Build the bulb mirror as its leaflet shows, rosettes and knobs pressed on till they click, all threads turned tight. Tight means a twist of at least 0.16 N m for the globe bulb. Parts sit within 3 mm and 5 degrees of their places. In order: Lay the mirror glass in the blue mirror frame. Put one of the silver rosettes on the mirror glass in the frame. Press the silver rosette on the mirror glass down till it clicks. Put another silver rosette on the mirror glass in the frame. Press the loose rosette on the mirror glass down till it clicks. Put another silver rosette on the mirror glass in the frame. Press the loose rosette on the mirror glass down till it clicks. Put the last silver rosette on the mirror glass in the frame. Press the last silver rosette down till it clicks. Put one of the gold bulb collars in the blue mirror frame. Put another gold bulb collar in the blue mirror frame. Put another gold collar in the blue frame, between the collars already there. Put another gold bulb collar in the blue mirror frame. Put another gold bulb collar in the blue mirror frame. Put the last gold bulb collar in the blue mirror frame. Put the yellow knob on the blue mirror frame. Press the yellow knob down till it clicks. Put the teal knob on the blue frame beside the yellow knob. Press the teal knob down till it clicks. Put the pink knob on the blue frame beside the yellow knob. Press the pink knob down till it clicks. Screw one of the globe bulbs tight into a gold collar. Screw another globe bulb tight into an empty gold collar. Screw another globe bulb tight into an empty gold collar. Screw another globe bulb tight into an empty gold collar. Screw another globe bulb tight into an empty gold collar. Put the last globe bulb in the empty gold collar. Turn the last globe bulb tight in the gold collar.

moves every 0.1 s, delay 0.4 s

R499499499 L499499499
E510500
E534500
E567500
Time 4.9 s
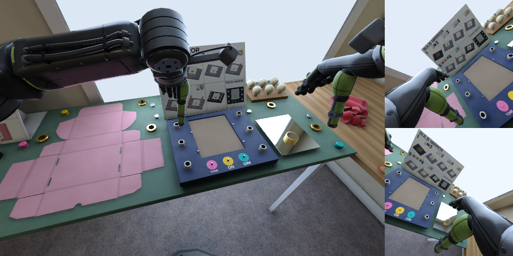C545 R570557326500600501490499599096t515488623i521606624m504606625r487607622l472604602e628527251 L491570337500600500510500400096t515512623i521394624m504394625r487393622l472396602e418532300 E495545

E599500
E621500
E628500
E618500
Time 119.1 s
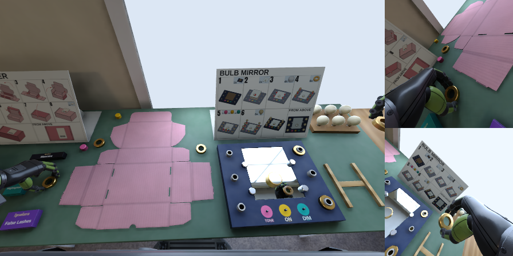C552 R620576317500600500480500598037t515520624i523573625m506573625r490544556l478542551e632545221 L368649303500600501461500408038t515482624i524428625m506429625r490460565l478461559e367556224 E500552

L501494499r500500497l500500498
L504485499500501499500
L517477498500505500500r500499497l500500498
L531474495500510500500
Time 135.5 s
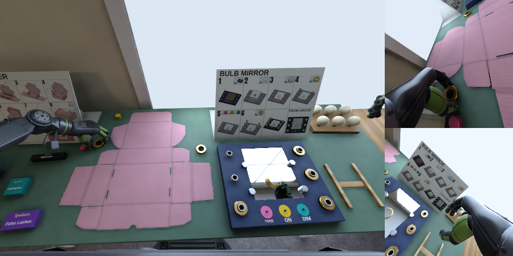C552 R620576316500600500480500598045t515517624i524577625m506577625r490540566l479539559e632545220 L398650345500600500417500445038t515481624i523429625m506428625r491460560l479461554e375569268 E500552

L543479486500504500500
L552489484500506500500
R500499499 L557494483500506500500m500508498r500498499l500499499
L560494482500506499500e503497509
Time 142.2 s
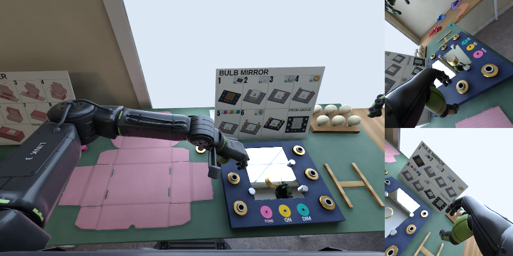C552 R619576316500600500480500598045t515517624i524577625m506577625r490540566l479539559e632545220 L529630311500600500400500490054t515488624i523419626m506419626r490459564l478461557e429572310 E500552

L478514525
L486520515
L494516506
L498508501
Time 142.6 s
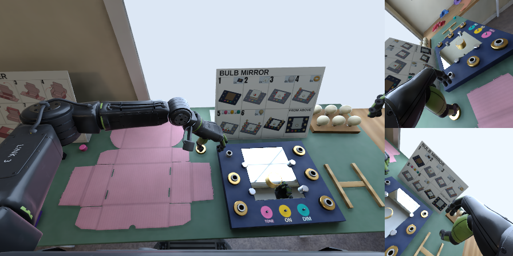C552 R620576316500600500479500598045t515517624i524577625m506577625r490540566l479539559e632545220 L514633330500600500400500490054t515488624i523419626m506419626r490459566l478461559e420571308 E500552

L499503499
hold
hold
hold
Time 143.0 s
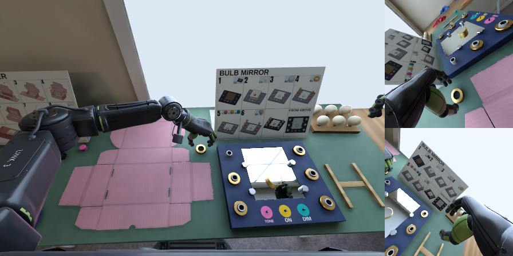C552 R620576316500600500480500598045t515517624i524577625m506577625r490540566l479539559e632545220 L508640338500600500400500490054t515488624i523419626m506419626r490460566l479461560e418575306 E500552

hold
L500505499e503500501
L500511499e504503500
L500516499e505507499
L500517499t500494500i500506500m500506500
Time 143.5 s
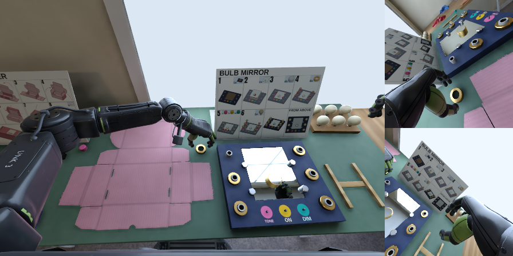C552 R620576316500600500480500598045t515517624i524577625m506577625r490540566l479539559e632545220 L508641338500600500400500490054t515488624i523419626m506419626r490460566l479461560e418576306 E500552

L499513499t500498500i500501500m500501500
L499507499t501493499i500503499m500503499r500500499l500500499
Lt500496500i500505500m500505500r499500500l500501500
hold
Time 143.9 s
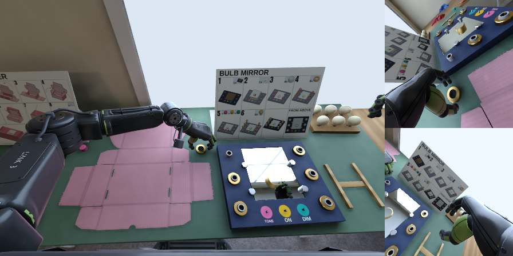C552 R620576316500600500479500598045t515517624i524577625m506577625r490540566l479539559e632545220 L508647338500600500400500490053t515488624i523419626m506419626r490460566l479461560e419577306 E500552

Lt500496500
Lt500496500i500505500m500504500
Li500502499m500502499r501500500l500499499
Lt501490498i500504499m500505498r501500497l501499498
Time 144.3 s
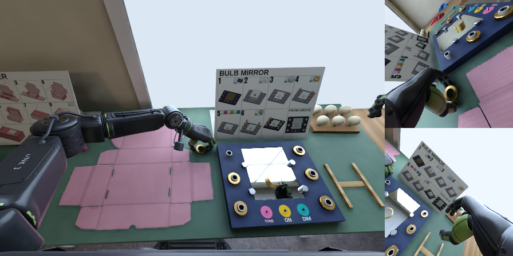C552 R620576316500600500480500598045t515517624i524577625m506577625r490540566l479539559e632545220 L508649338500600500400500490043t515482624i523424625m506425625r490460566l479461559e420579305 E500552

Lt501486497i500505499m500507498l501500497
Lr500500497l501500497
Lt501486498i499507499m500508498r500500497
Lr500500497l501500498
L498500498r500500497l500500498
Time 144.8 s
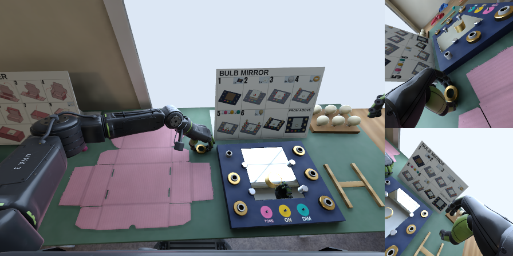C552 R620576316500600500480500598045t515517624i524577625m506577625r490540566l479539559e632545220 L508649338500600500400500490038t515480624i524427625m506427625r490460565l479461558e420579305 E500552

L499494498
L501485498r500500497l500500498
L510472496t501489498i500505499m500507498l500499498
L520464491t501491499i500503500m500506499r499499498l500499498
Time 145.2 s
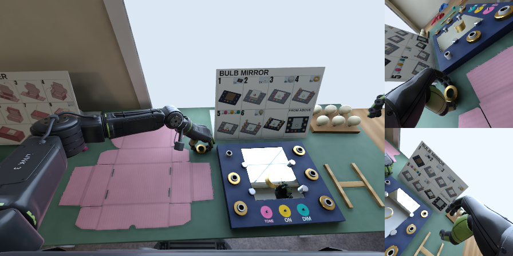C552 R620576316500600500479500598045t515517624i524577625m506577625r490540566l479539559e632545220 L508649338500600500400500490037t515479624i524427625m506427625r491460561l479461555e420579305 E500552

L533466486
L541472483t500491498r499499499l500499499e529485512
L542477482i499504499r500499499e533487511
L538482483e532491508
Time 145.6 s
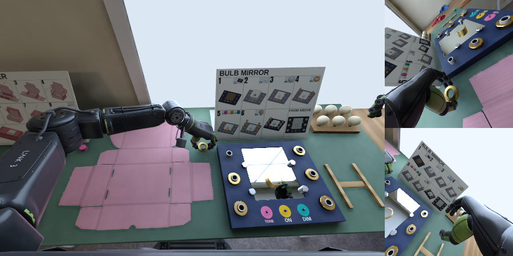C552 R620576316500600500480500598045t515517624i524577625m506577625r490540566l479539559e632545220 L511641337500600500400500490037t515480624i524428625m507427625r491460558l479460553e420576306 E500552

L528496487e526498504
L518508492r500499499l500499499e518506500
L508511496e511508499
L502507498
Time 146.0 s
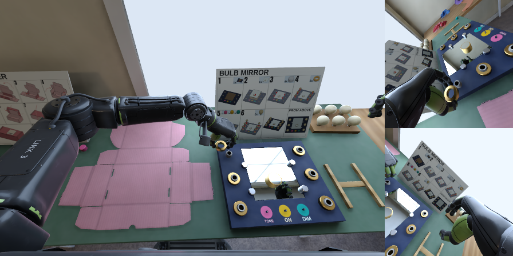C552 R620576316500600500480500598045t515517624i524577625m506577625r490540566l479539559e632545220 L528630330499600500400499490038t515480624i524428625m507427626r490459557l478459552e430570311 E500552

L499503499
hold
hold
hold
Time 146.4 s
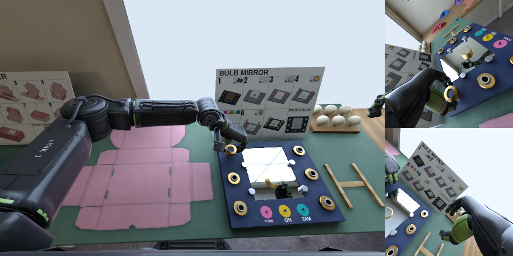C552 R619576316500600500479500598045t515517624i524577625m506577625r490540566l479539559e632545220 L535633327499600500400499490038t515480624i523428625m507427626r490458556l478458551e438571312 E500552

hold
L498502499
L497506499
L497508499
L498509499
L499510499
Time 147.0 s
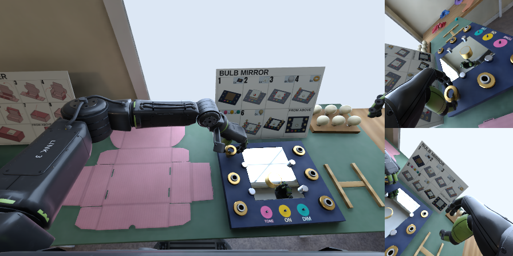C552 R619576316500600500480500598045t515517624i524577625m506577625r490540566l479539559e632545220 L535633327500600500400500490038t515480624i523428625m507427626r490458556l478458551e439571312 E500552

L499510499
L499507499501500500500
L499504499
L499502499
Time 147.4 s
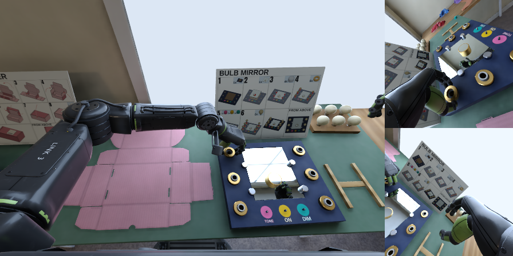C552 R619576316500600500480500598045t515517624i524577625m506577625r490540566l479539559e632545220 L535637327500600500400500490038t515480624i523428625m507427626r490458556l478458551e438573311 E500552

hold
Lt501490499r500499500
hold
hold
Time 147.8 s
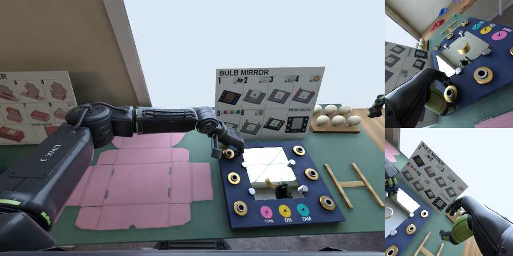C552 R619576316500600500480500598045t515517624i524577625m506577625r490540566l479539559e632545220 L535641327500600501400500490038t515480624i523428625m507427626r490458556l478458551e439576310 E500552

Lt501495499i500502500m500503499
L500499499t500500499i500501500m500501500r500501500
Lt500502500i500498500m500498500
L499499499t500504500i500496500m500495500
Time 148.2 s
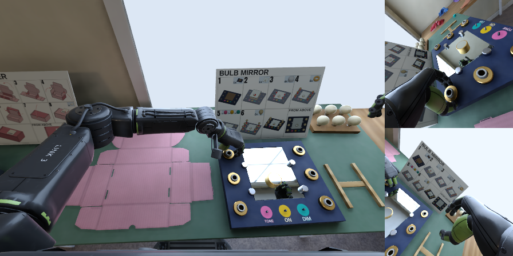C552 R619576316500600500480500598045t515517624i524577625m506577625r490540566l479539559e632545220 L535641327500600501400500490038t515480624i523428625m507427626r490457556l478458551e439576310 E500552

L499497499t500507500i500491500m500490500r500501502l500501501
L499493499t500505500i500493500l501503503
L498487499m500496500r500501506l500501504
L495482501500499499500t500493500i500505500m500505500r500501509l501502508
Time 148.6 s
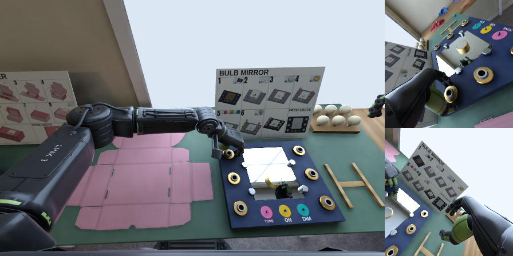C552 R619576316500600500480500598045t515517624i524577625m506577625r490540566l479539559e632545220 L535641327500600501400500490041t515482624i524427625m507426626r490458556l478458551e439576310 E500552

L485477506500496499500t500493500i500505500m500511500
L472475511500492500500i500505500m500506500e474483501
L459484517500488500500t500496500i500505500m500505500e466485498
L451495521500485500500t500497500i500505500
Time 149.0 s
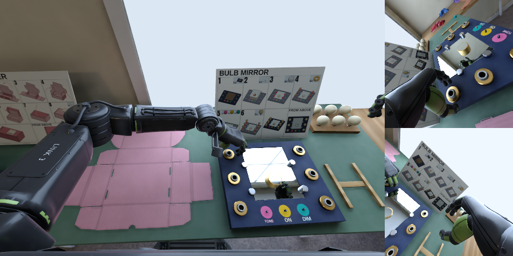C552 R619576316500600500480500598045t515517624i524577625m506577625r490540566l479539559e632545220 L534636327500600501401500490052t515487624i524420625m507419626r490460562l478460555e437574311 E500552

L446501523500484500500t500499500i500501500m500502499
L444501524500484500500t500494499i500502500m500505499r500500498l500499499
L443501524500483500500t500498500m500502500r500500499l500499500
L444501524500483500500t500494499i500505499m500503499r500500498l500500499e466495484
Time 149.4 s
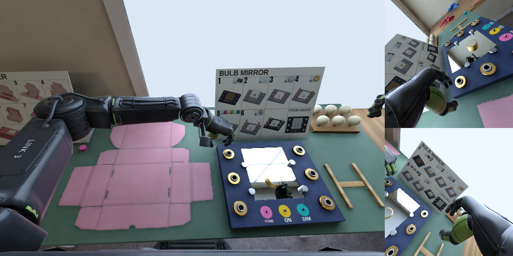C552 R619576316500600500479500598045t515517624i524577625m506577625r490540566l479539559e632545220 L521630333500600501403500476039t515480624i524426625m507427626r490460566l479461560e427569311 E500552

L444501524500483500500t500501500i500501500m500498500r500500501l500500501
L443501524500483500500i500499500
L443501524500483500500t500503501
L443501524500483500500
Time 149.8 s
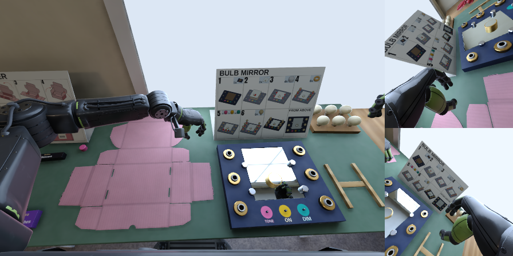C552 R620576316500600500480500598045t515517624i524577625m506577625r490540566l479539559e632545220 L497631344500600501412501453032t515476624i524429625m507431625r490460565l479461559e409568304 E500552

L444501524500483500500e481495485
L443501524500483500500e484494487
L443500524500483500500
L444501523500483500500
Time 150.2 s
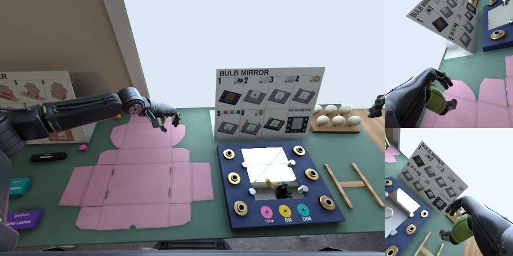C552 R620576316500600500480500598045t515517624i524577625m506577625r490540566l479539559e632545220 L473631355500600500427501432033t515477624i524429625m507429625r490460566l479461560e396567296 E500552

L444501523500483500500
L444501523500483500500
L443501523500483501500e497498497
L445500523500484501500e500498500
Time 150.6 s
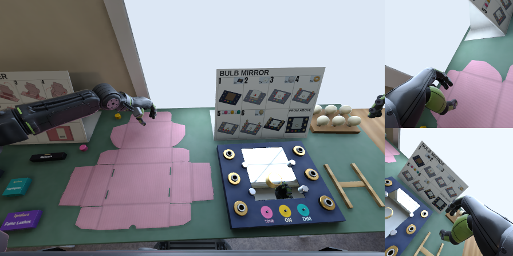C552 R620576316500600500480500598045t515517624i524577625m506577625r490540566l479539559e632545220 L449632365500600500447500415034t515478625i524429625m507429625r490460566l479461560e389565290 E500552

L449500522501485500500e502500502
L455503519501486500500e505502505
L466511513500490500500
L479518508500494500500
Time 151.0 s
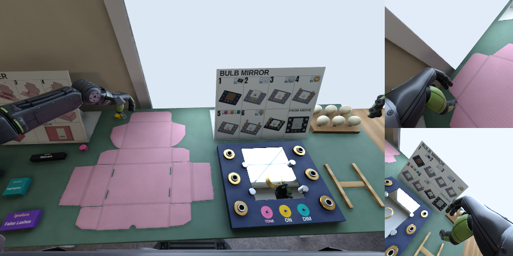C552 R620576316500600500480500598045t515517624i524577625m506577625r490540566l479539559e632545220 L424633376500600499471499404034t515478625i524429625m507429625r490460566l479461560e386565287 E500552

L490517503501497501500
L497509501
hold
L500500499500500500500
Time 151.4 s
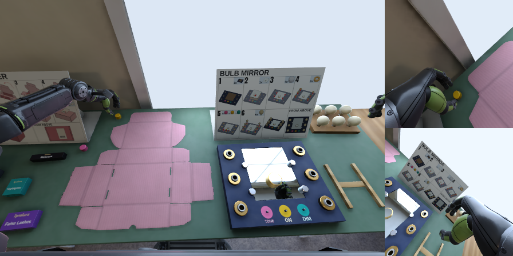C552 R620576316500600500480500598045t515517624i524577625m506577625r490540566l479539559e632545220 L407638384501600499489499401034t515478625i524429625m507429625r490460566l479461560e389568289 E500552

hold
hold
hold
hold
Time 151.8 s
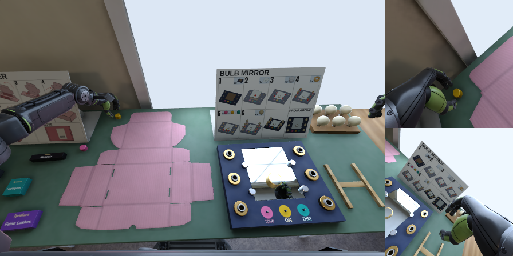C552 R620576316500600500480500598045t515517624i524577625m506577625r490540566l479539559e632545220 L406641384500600500490500401034t515478625i524429625m507429625r490460566l479461560e390569289 E500552

hold
L500499499
hold
L500499499
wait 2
L503504500
L505509501
L504514501
L501516501t500494500i500505500m500505500
L501513500i500511500m500510500
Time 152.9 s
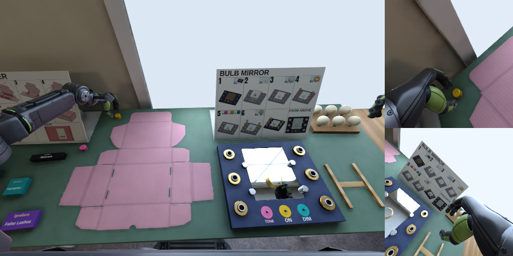C552 R620576316500600500480500598045t515517624i524577625m506577625r490540566l479539559e632545220 L406641384500600500490500401034t515478625i524429625m507429625r490460566l479461560e391569290 E500552

L500507499t500494500
Lt500495500i500505500m500505500
Lt500497499i500500499m499500500l500500499
Lt500492498i499501499m499502499r500500498l500500498
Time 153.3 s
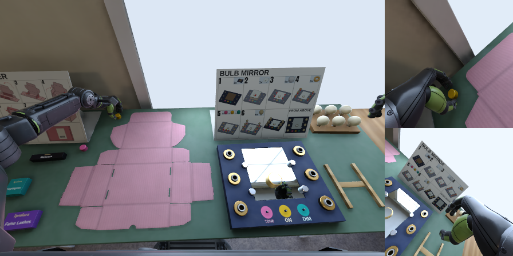C552 R620576316500600500480500598045t515517624i524577625m506577625r490540566l479539559e632545220 L408647385500600500489500401032t515477625i524430625m507430625r490460566l479461560e393572291 E500552

Lt501488496i499504498m499505497r500500497l501500497
Lt500492498i499503499m500504498
Lt500492498i500504499m500505498r500500497l501499497
Lr500500497
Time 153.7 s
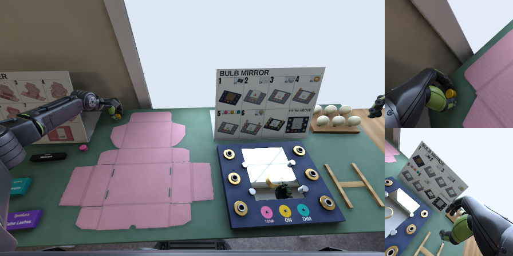C552 R620576316500600500480500598045t515517624i524577625m506577625r490540566l479539559e632545220 L408649385500600500490500401020t515472625i524438625m507436626r490460566l479461560e394573291 E500552

Ll500500498
Lr500500497l500500498
hold
L499498499r500500497l500500498
